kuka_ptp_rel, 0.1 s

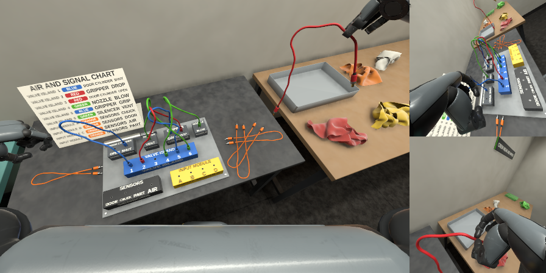R joints 57 98 -44 113 69 -72 92, 615 -405 486, 27 23 -94, 67 -74 1, 0, tips 18 36 108, 24 52 110, 6 45 63, -14 43 56. L joints 57 140 -82 125 151 -44 -71, 332 472 306, 0 1 -100, -76 65 1, 10, tips 18 -28 107, 26 -65 109, 6 -44 75, -13 -40 67. Torso joints 773. Base. Head 0 57. Camera 122 -1 714, 54 0 -84, 0 -100 0

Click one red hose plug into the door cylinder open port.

R: PTP_REL {A1 -0.08, A2 0.22, A3 0.05, A4 0.23, A5 0.06, A6 0.11, A7 0.13}
L: PTP_REL {A1 0.07, A2 0.32, A3 -0.10, A4 0.18, A5 0.12, A6 -0.07, A7 -0.19}
L: GRIP(10.0)
SET_base({forward -10.1, left -0.2, turn_left 2.04})
